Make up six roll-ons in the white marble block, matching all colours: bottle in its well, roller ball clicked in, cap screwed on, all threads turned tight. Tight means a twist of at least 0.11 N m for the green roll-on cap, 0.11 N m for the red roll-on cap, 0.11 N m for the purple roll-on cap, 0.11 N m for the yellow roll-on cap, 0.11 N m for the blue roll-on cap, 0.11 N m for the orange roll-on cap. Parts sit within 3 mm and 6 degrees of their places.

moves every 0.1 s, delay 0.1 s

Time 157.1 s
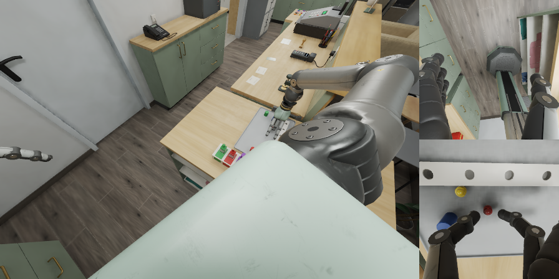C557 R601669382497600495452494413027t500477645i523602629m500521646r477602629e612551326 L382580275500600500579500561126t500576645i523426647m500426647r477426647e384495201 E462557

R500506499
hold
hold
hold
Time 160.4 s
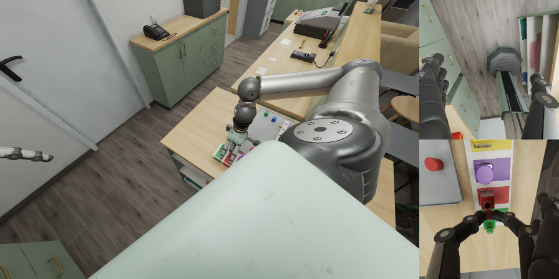C557 R532648332498600496444495417008t500486644i523578645m500511646r477578645e604558334 L382580275500600500579500561126t500576645i523426647m500426647r477426647e385495201 E462557

hold
hold
hold
R500503499
R500507498
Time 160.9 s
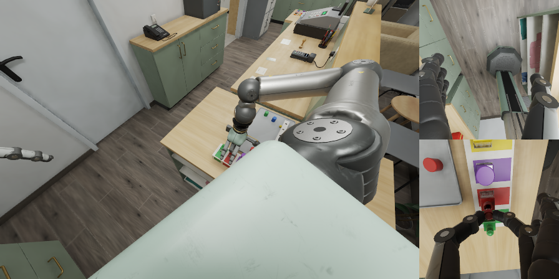C557 R532648332498600496445495417008t500486644i523578645m500511646r477578645e604558334 L382580275500600500579500561126t500576645i523426647m500426647r477426647e384495201 E462557

R500509498
R500508499
R500507499
R500508499
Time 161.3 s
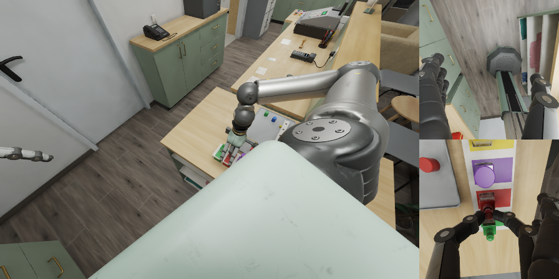C557 R531652332498600495445495417008t500486644i523578645m500511646r477578645e603559334 L382580275500600500579500561126t500576645i523426647m500426647r477426647e384495201 E462557

R500508499
R501510499
hold
hold
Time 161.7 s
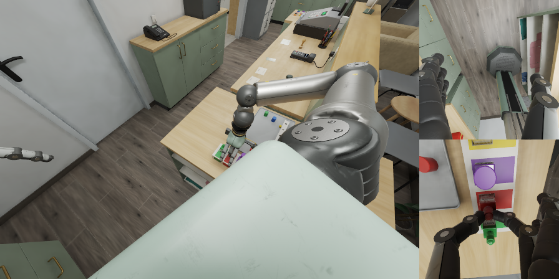C557 R531654332497600496445495417008t500486643i523578645m500511645r477578645e603560335 L382580275500600500579500561126t500576645i523426647m500426647r477426647e384495202 E462557

hold
hold
R501504498t500523488m500465479
R501500498t500508497m500487495
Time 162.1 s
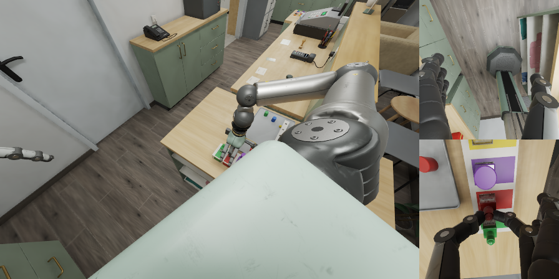C557 R531654332497600496445495417008t500486643i523578645m500511645r477578645e603560335 L382580276500600500579500561126t500576645i523426647m500426647r477426647e384495202 E462557

R500499499t500499500m500499500
R500498499m500500499
Rt500499500m500500499
R500497498
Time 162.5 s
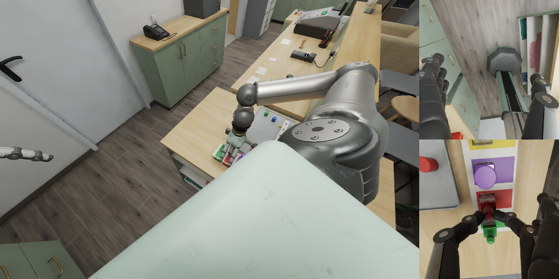C557 R531653332497600495445495417012t500484644i523578645m500513646r477578645e603560334 L382580275500600500579500561126t500576645i523426647m500426647r477426647e384495201 E462557

R500492498t500498500m500501500
R501485500t500493500i500508496m500508500r500508496
R506478506500496501500t500487501i500514492m500514501r500514492
R513475514500490500500t500490501i500517489m500511501r500519488
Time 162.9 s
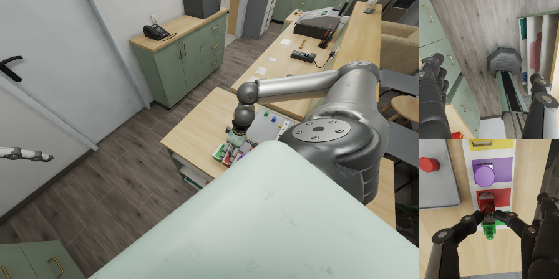C557 R531650332497600496444495417016t500482644i523579645m500515645r477579645e603559334 L382580275500600500579500561126t500576645i523426647m500426647r477426647e385495201 E462557

R524482528500481500500i500516489r500516489
R534493540499474500500i500512492r500512491
R538501546499471500500i500509494r500507494
R538507546500470500500
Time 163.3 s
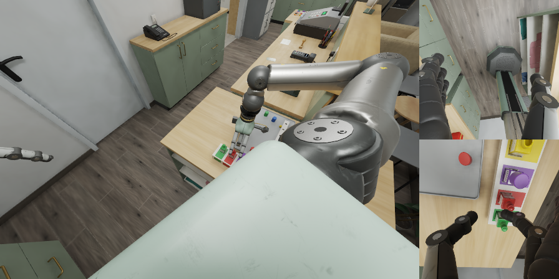C557 R541643344498600494468494405036t500473645i523597633m500526646r477598633e610551329 L382580275500600500579500561126t500576645i523426647m500426647r477426647e385495201 E462557

R538509545500470500500i500502498r500502498
R537510545500470500500i500501499
R537511544501470500500i500502498
R538511544501470500500i500503497
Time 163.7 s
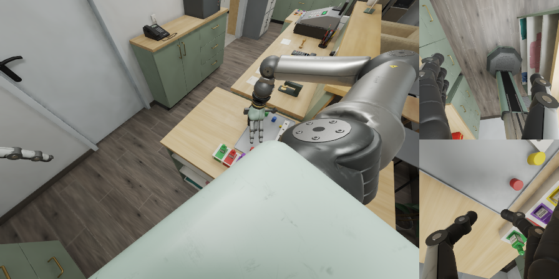C557 R558647365501600493513493401036t500472645i523600631m500526646r477602630e611549327 L382580275500600500579500561126t500576645i523426647m500426647r477426647e384495201 E462557

R538512545501470500500
R536512544501470500500
R536513544501470499500
R536513544500470499500i500504497e477517520
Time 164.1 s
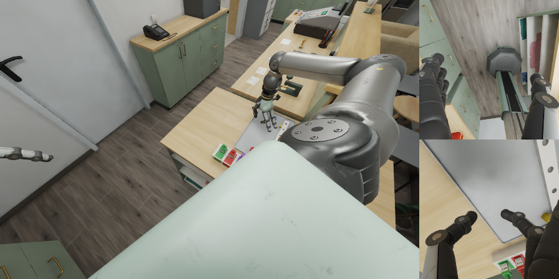C557 R575653385503600494555494417036t500472645i523600631m500526646r477602629e608554330 L382580275500600500579500561126t500576645i523426647m500426647r477426647e384495201 E462557

R533512540500473499500
R531511539501474499500i500503497
R527512532501477499500i500501499
R521511527501482500500e461511521
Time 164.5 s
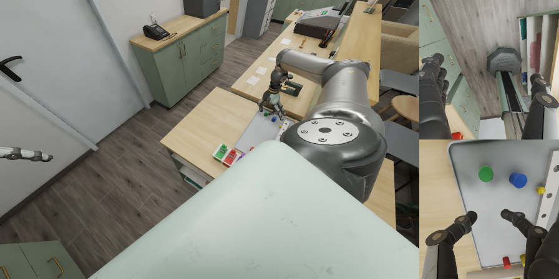C557 R590659403505600495584493446036t500472645i523603629m500526646r477602629e597561339 L382580275500600500579500561126t500576645i523426647m500426647r477426647e384495200 E462557

R514509517501488499500
R506504510502493499500
R502502502
hold
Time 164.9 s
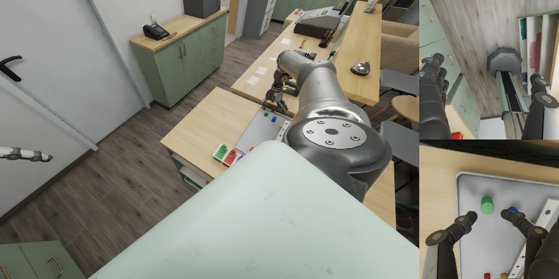C557 R597663412506600497593493464036t500472645i523603629m500526646r477602629e585565345 L382580275500600500579500561126t500576645i523426647m500426647r477426647e385495200 E462557

hold
R499499498
hold
hold
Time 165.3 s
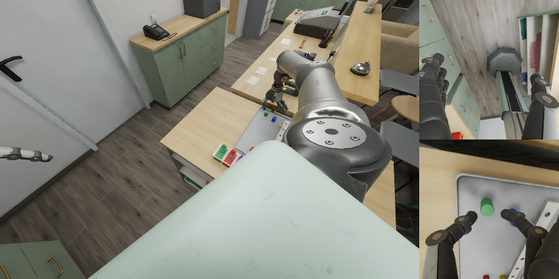C557 R597663412506600498593493464036t500472645i523603629m500526646r477602629e584565346 L382580275500600500579500561126t500576645i523426647m500426647r477426647e384495200 E462557

hold
R499499497
hold
hold
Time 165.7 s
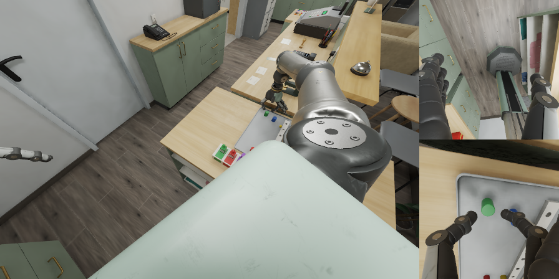C557 R597663412506600498593493464036t500472645i523603629m500526646r477602629e585565345 L382580275500600500579500561126t500576645i523426647m500426647r477426647e384495200 E462557

hold
R499505497
R498511497e492504503
R498512497
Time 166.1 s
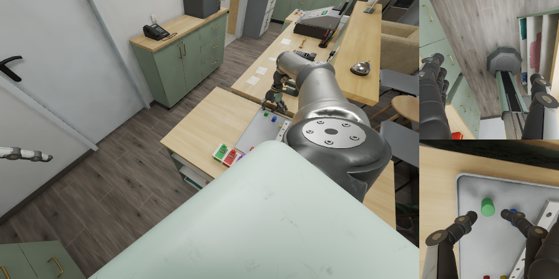C557 R597665412506600498593493464036t500472645i523603629m500526646r477602629e584565345 L382580275500600500579500561126t500576645i523426647m500426647r477426647e384495200 E462557

R499509498
R500505498
hold
hold
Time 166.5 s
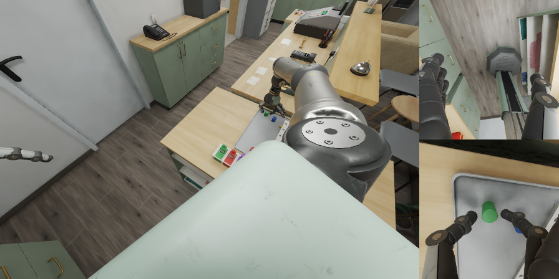C557 R597669412506600497593493464036t500472645i523603629m500526646r477602629e582568346 L382580275500600500579500561126t500576645i523426647m500426647r477426647e384495200 E462557

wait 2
R499500498t500501500m500499500
Rt500505500m500496500
hold
R500499497m500496500
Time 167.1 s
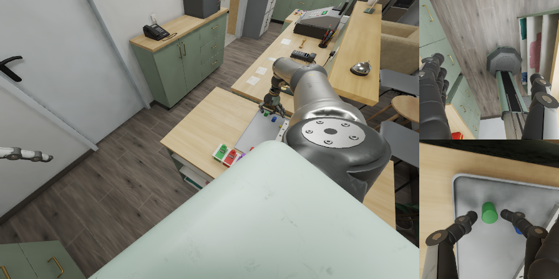C557 R596670412506600498593493464034t500473645i523603629m500525646r477602629e581568346 L382580275500600500579500561126t500576645i523426647m500426647r477426647e384495200 E462557

Rt500504500m500496500
Rt500504500m500496500
R499498498t500504500m500496500
R499497498t500504500m500496500
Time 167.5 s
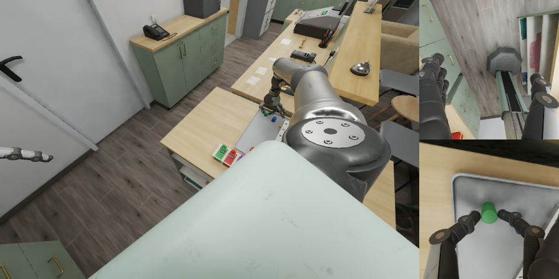C557 R597670412506600498593493464025t500478645i523603629m500520646r477602629e582568346 L382580275500600500579500561126t500576645i523426647m500426647r477426647e384495200 E462557

R499493498t500501500m500499500
R498488496500499500500t500506498i500497503m500490497r500498502
R492482490500495500500t500512495i500494505m500480492r500496504
R484477483500490500500t500516493i500494505m500475488r500494505
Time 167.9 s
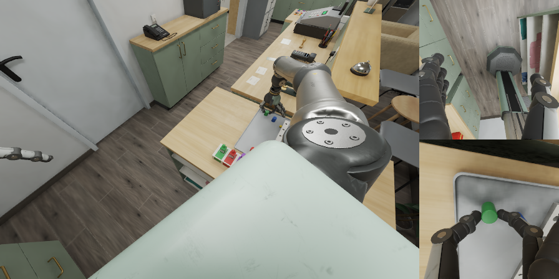C557 R596668411506600498593493464022t500480645i523603629m500519647r477602630e584566345 L382580275500600500579500561126t500576645i523426647m500426647r477426647e384495200 E462557

R476477474500485500500i500494505m500477489r500494505
R469481468499481500500t500517494i500494505m500476490r500494505
R463484465499478501500i500494505r500493505
R458485461500475501500t500516494i500493505m500476490r500493505
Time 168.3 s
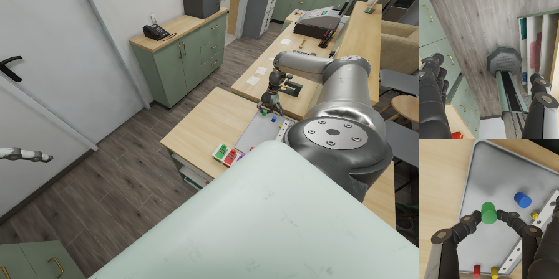C557 R586659402508600499599492485018t500481644i523596635m500517646r477596635e599557337 L382580275500600500579500561126t500576645i523426647m500426647r477426647e384495201 E462557

R456486458500473500500r500493504
R456487457499473500500m500475489r500493504
R456487457498472501500i500497502r500494504
R456487458499472501500i500496502r500493504
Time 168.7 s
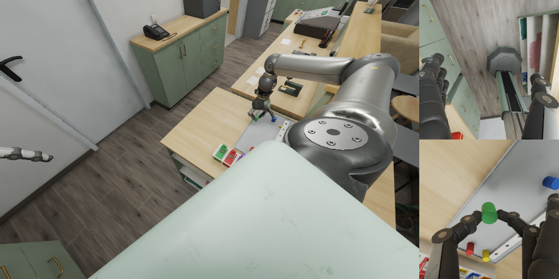C557 R568653385508600503597492525018t500481644i523589640m500518646r477587640e607553331 L382580275500600500579500561126t500576645i523426647m500426647r477426647e384495201 E462557

R455488457499472501500
R456489457499473500500r500498501
R456489458499473500500i500496502r500499500
R456489457499472500500
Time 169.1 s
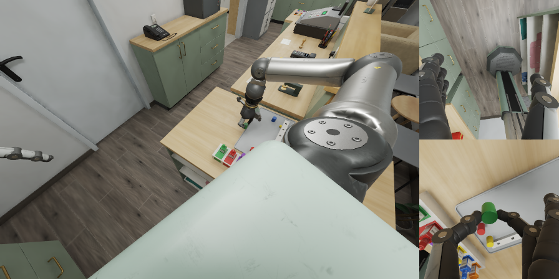C557 R549647367506600505578492562018t500481644i523585642m500518646r477581644e607553332 L382580275500600500579500561126t500576645i523426647m500426647r477426647e384495201 E462557

R457490459499473501500i500496502r500499500e479504518
R460491461499475501500i500497502r500497501e475500520
R464492464500477500500e471497522
R470495470500481500500e470497520
